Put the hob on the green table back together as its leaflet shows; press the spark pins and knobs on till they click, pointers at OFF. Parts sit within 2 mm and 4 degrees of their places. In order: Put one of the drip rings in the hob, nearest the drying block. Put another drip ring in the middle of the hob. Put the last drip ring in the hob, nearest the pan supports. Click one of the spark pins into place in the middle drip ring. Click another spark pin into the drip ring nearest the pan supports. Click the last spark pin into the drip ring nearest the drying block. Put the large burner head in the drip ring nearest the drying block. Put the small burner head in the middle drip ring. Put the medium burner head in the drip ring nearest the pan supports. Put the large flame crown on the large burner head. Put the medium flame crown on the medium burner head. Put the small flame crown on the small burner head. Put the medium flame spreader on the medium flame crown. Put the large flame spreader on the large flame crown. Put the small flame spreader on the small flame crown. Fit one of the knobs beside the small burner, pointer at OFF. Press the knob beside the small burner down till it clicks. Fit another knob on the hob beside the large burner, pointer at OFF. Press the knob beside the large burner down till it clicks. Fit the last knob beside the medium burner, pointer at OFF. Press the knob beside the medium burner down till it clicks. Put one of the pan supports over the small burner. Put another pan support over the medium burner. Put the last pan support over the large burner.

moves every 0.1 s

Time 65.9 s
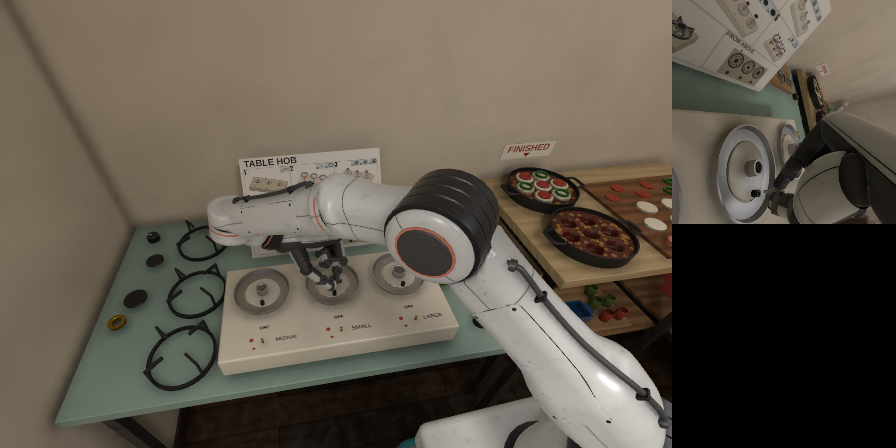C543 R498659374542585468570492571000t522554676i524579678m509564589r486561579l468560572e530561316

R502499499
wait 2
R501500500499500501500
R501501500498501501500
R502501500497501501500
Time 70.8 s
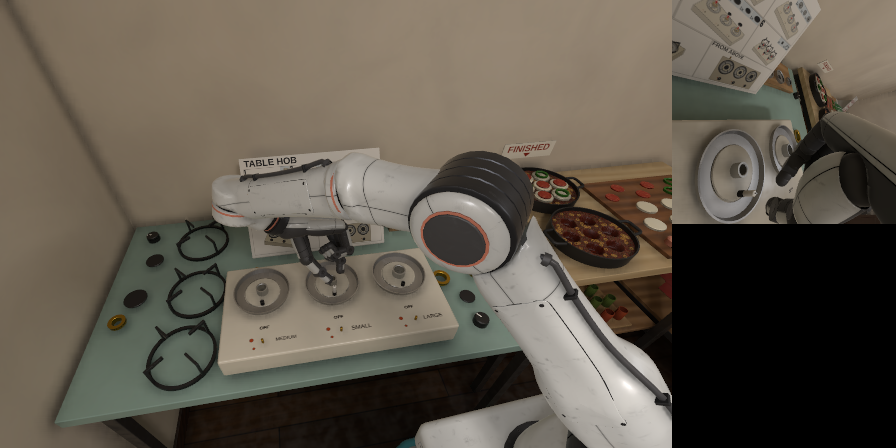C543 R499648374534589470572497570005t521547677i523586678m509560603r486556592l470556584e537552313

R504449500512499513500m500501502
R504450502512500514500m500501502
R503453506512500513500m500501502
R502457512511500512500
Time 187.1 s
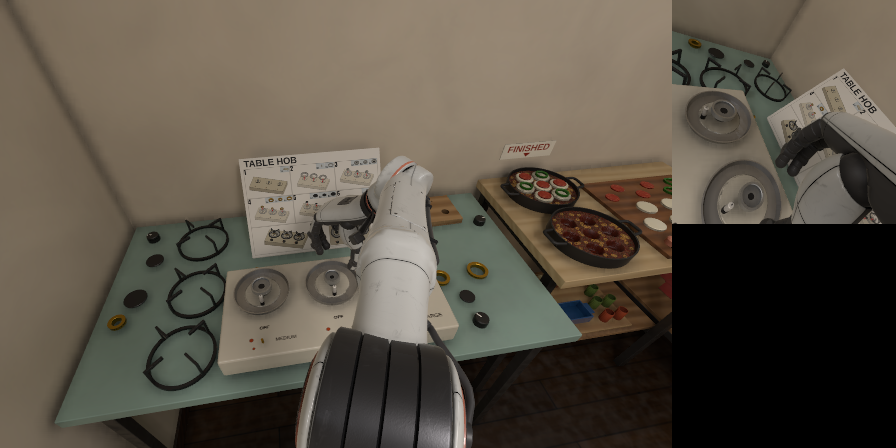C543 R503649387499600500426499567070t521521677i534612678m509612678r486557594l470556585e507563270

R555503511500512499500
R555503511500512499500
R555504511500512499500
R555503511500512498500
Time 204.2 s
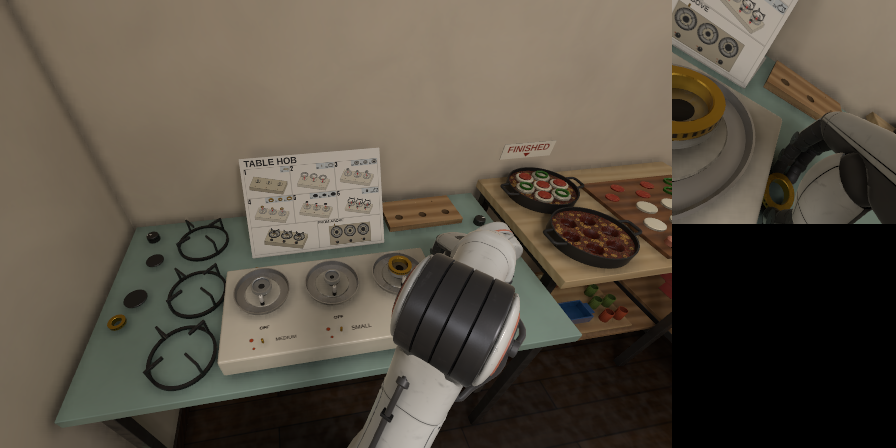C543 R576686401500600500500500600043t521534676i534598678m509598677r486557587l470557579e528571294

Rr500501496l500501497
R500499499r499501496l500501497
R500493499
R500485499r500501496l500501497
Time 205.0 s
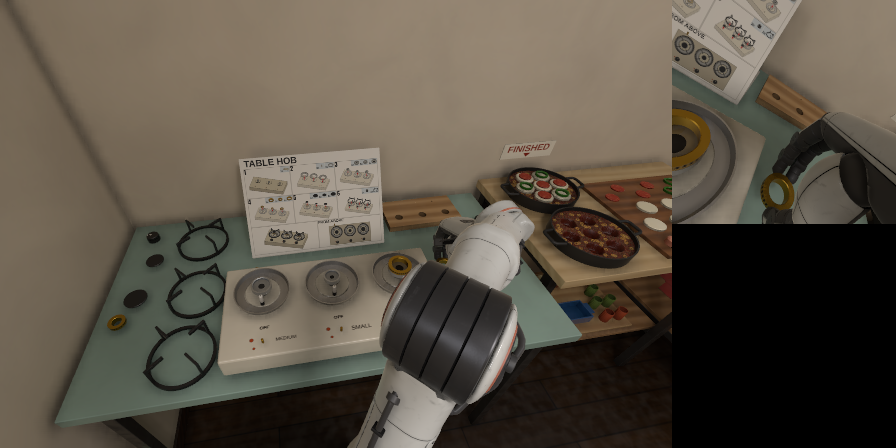C543 R575670401500600500498500600043t521534676i534598678m509598678r486559580l469559573e525569290

R485454497500491500500
R472459495500487500500r500502499
R460469492499484501500
R453477491499483501500
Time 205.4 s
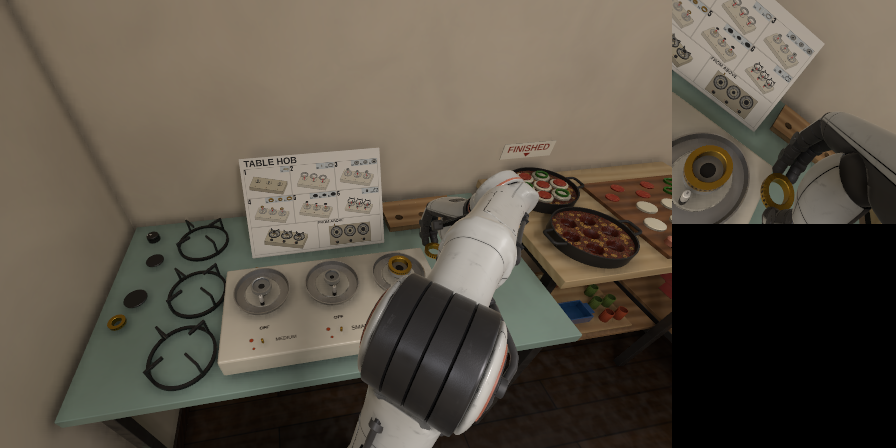C543 R562654398501600500478500598043t521534676i534598678m509598678r486561580l469560572e520566284

R450485491499482501500
R449489491500481501500
R450492491500481501500
R451494492499482501500
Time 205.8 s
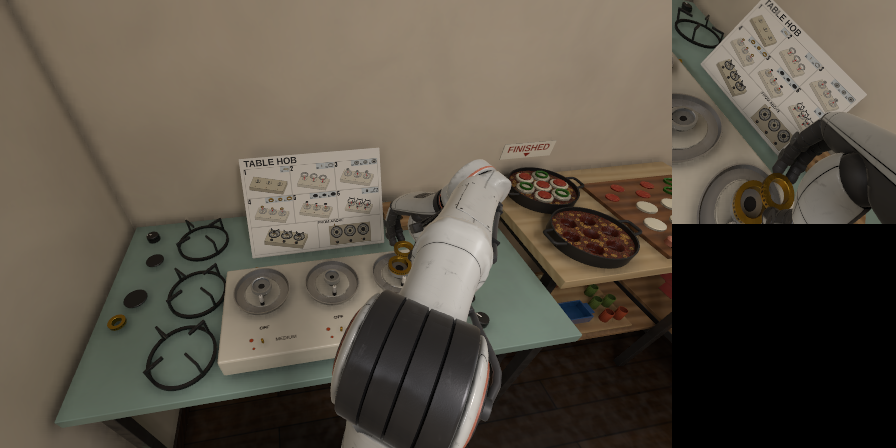C543 R541650395501600501453500588043t521534676i534598678m509598678r486561579l469560572e514564278

R452496492499482501500
R452497491499481502500
R453497491499481502500
R453498492500481501500
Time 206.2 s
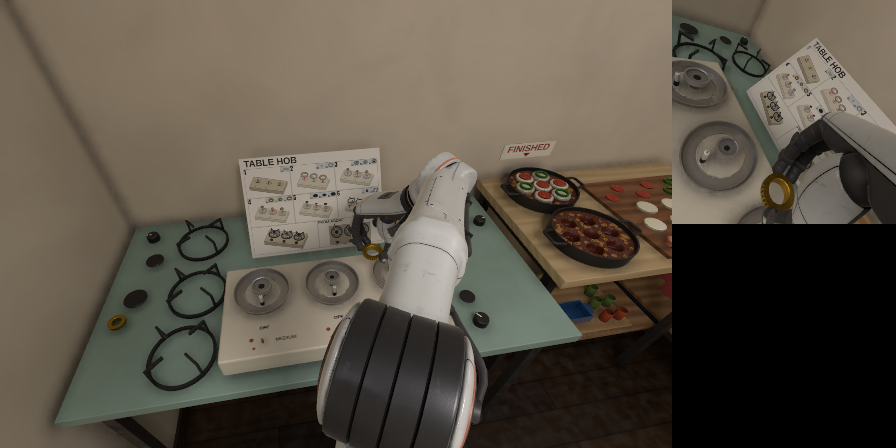C543 R520648391501600500430501572043t521534676i534598678m509598678r486561579l469560572e511563276

R453498492500481501500
R452499491499481502500
R452499491499482502500
R452500492500482501500
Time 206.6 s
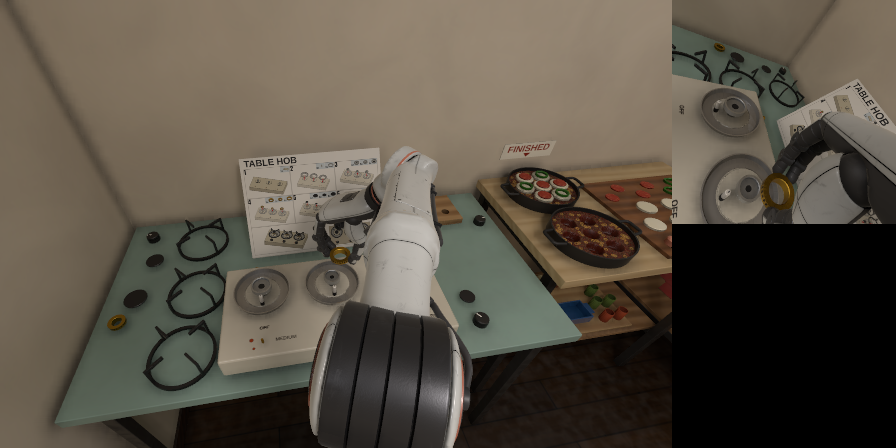C543 R500648387501600500413501550043t521534676i534598678m509598678r486561579l469560572e509563276

R451500491500481501500
R450501491499481502500
R449501491499482502500
R448502491500482501500
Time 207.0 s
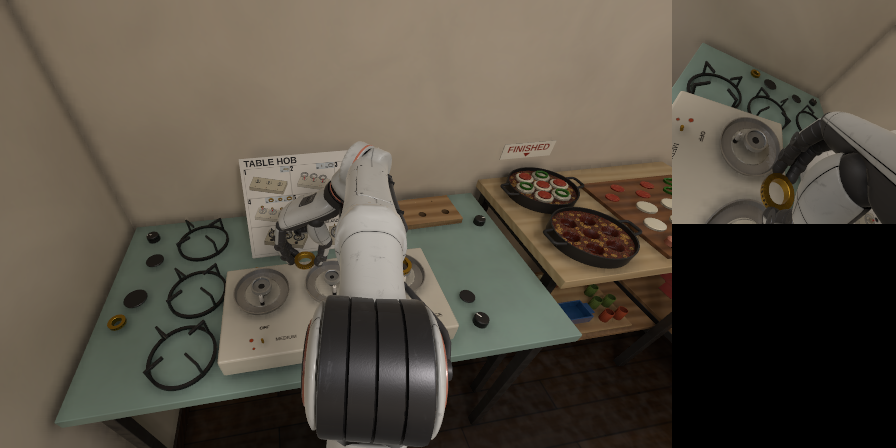C543 R478648384501600500403501524043t521534676i534598678m509598678r486561579l469560572e507564279

R449503491500483501500
R452504492500485501500
R459505492500488502500
R467507493500491502500
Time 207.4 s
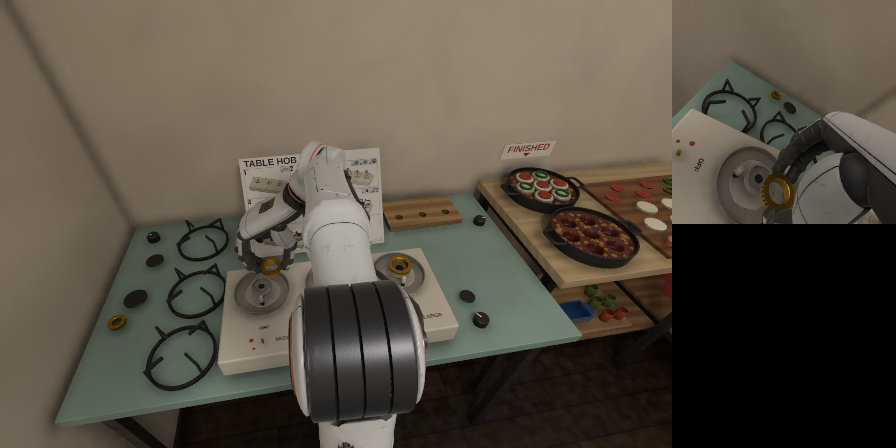C543 R459650380501600500400501503043t521534676i534598678m509598678r486561579l469560572e504565283

R477509495500493502500
R486509497500495501500
R494505498
hold
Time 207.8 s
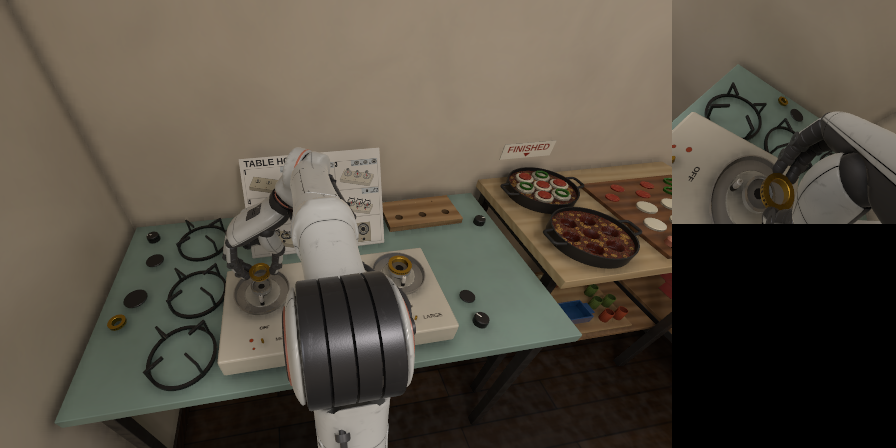C543 R453654379501600500400501497043t521534676i534598678m509598678r486561579l469560572e503565286

hold
R501499500500500501500
hold
R501500499
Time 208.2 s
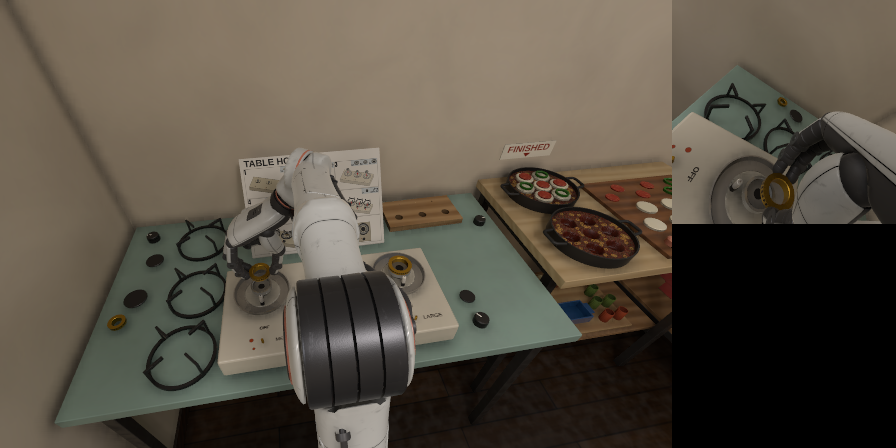C543 R453654379500600500400500497043t521534676i534598678m509598678r486561579l469560572e503565286

R500504494499500501500
R500509491
R500511491
R500510494
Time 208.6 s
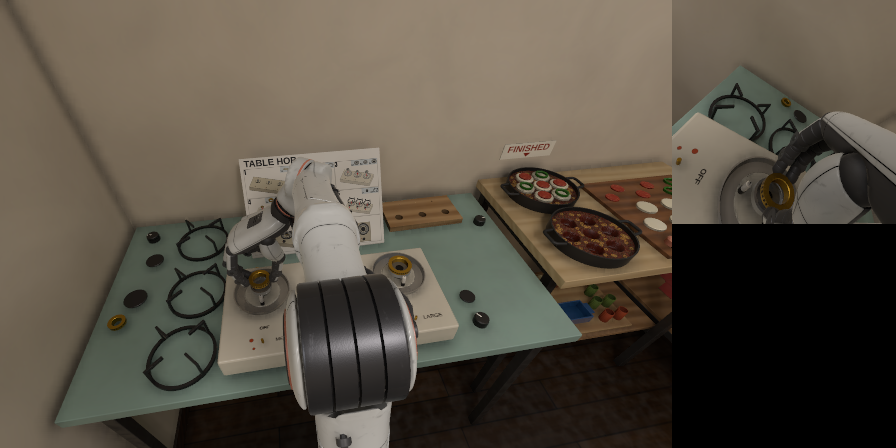C543 R453658376499600499400499497043t521534676i534598678m509598678r486561579l469560572e503565285

R501509497
R501508499
hold
R500501499
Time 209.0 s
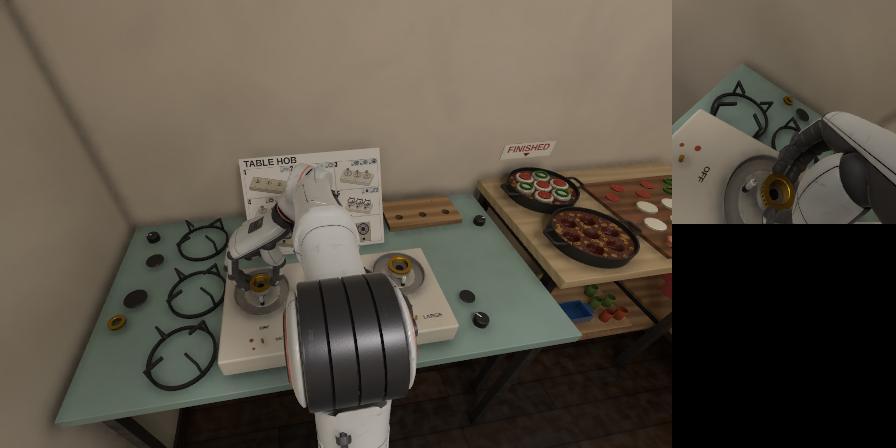C543 R453661376499600499400499497042t521534676i534598678m509598678r486561579l469560572e503565286

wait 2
R501500499t501509499i500495499m500496499
Rt500503500i500498500m500499500
Rt500499500i500501500m500501500
Rt500499500m500501500
Rt500498500i500502500m500502500
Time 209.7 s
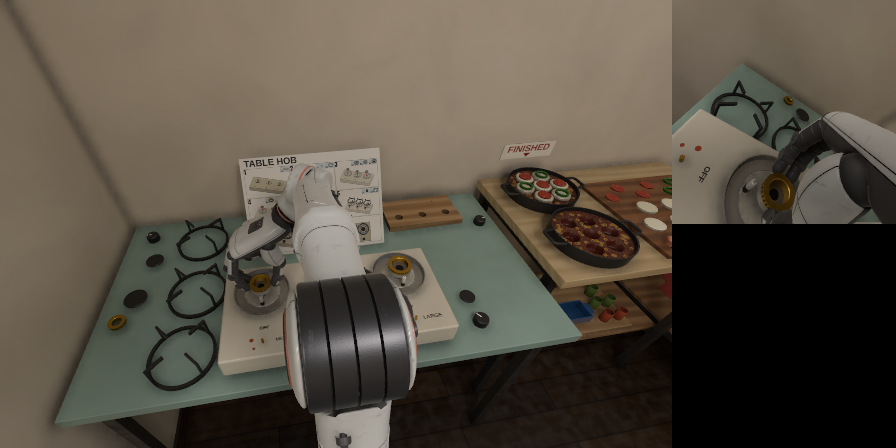C543 R453661376499600499400499497046t521532677i534599678m509599678r486561579l469560572e503565286

Rt500498500i500503500m500503500
Rt500495500i500507500m500506500r500499502l500499502
Rt500495500i499507500m500507500r500500505l499500504
Rr500498505l500498505
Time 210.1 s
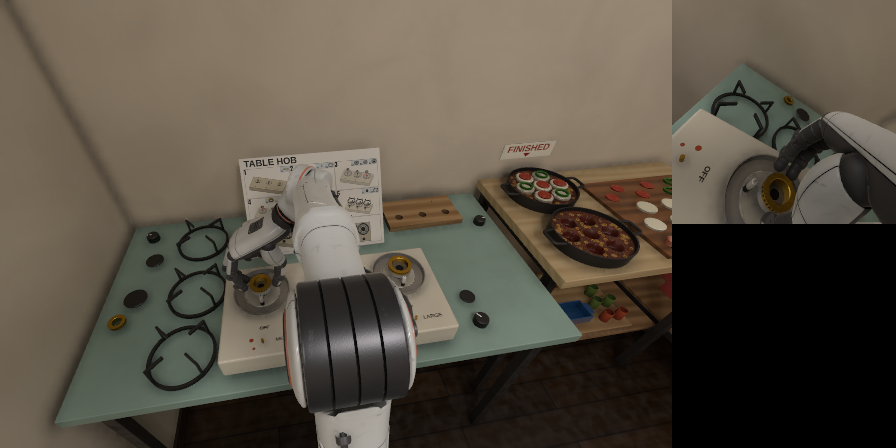C543 R453661376499600499400499497057t521528677i534606678m509605678r486560582l468559575e503565286

R501498499i500501500r500495506l502497508
Rr500497506l502497505
R501499500r500498505l501498504
Rl500500503
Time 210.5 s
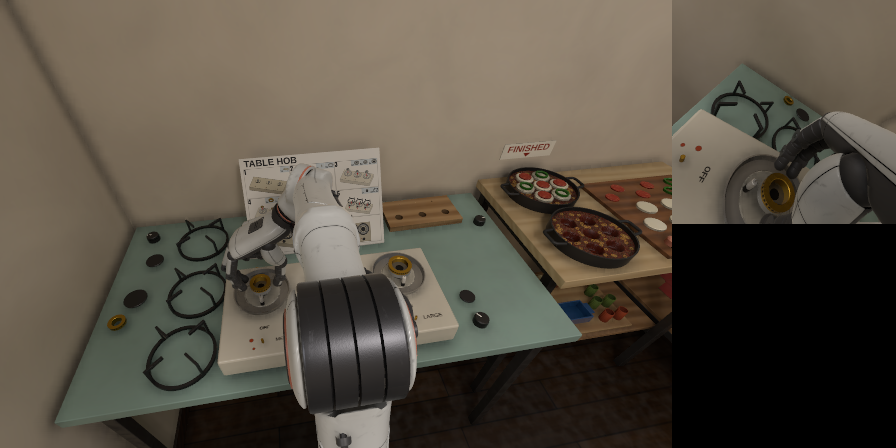C543 R453660376499600499400499497060t521526677i534607679m509607678r486556590l470556582e503565286

Rr500500503
R501495499t500502500i500498500m500499500r500501503l501500502
R501487499t501508499i499495499m500497499r500501500l501500499
R500478499t500503500i500498500m500499500r500501501l501500500
